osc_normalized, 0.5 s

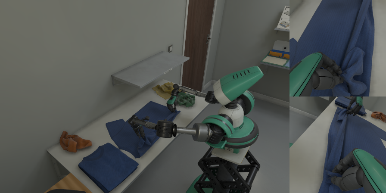R 569 -178 49, -29 2 -96, 14 99 -3, 1, tips 14 34 125, 21 51 126, 4 50 127, -13 47 121, -28 49 109. L 565 269 60, -38 0 -92, -65 71 27, 0, tips 16 -43 125, 22 -58 126, 5 -55 126, -12 -49 122, -27 -83 110. Base. Camera -223 1165 1170, 55 -65 -53, -77 -64 -2

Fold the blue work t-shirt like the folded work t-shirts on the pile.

[-0.021, -0.001, 0.082, 0.002, -0.057, 0.000, 1.00, 0.000, 0.000, 0.000, 0.000, 0.000, 0.000, 0.000, 0.000, 0.000, 0.000, 0.000, 0.000, 0.000, 0.000, 0.000, -0.132, -0.006, 0.118, 0.003, -0.104, 0.001, 1.00, 0.000, 0.000, 0.000, 0.000, 0.000, 0.000, 0.000, 0.000, 0.000, 0.000, 0.000, 0.000, 0.000, 0.000, 0.000, 0.000, 0.000, 0.000]
